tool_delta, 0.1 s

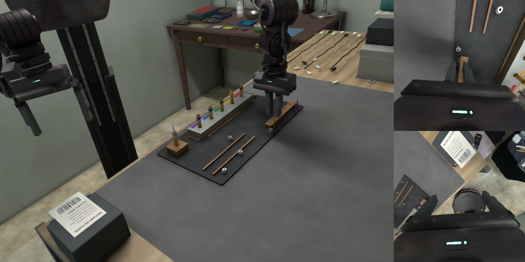R -348 319 594, 12 99 -13, -98 10 -15, 110. L 168 474 802, 0 100 0, -75 0 66, 16. Base. Camera 539, -7 54 84, 99 13 0

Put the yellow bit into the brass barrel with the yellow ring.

R500500500 L500500502 B500500500
